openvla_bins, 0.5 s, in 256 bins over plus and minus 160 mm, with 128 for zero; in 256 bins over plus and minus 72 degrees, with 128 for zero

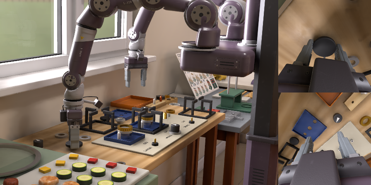R -16 -39 1998, -3 98 20, 91 -6 40, 65. L -226 172 1533, -2 98 20, -24 -20 95, 57. Base. Camera 514, 3 -98 -21

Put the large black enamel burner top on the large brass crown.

128 128 128 128 128 128 176 189 91 156 128 128 128 129 128 128 128
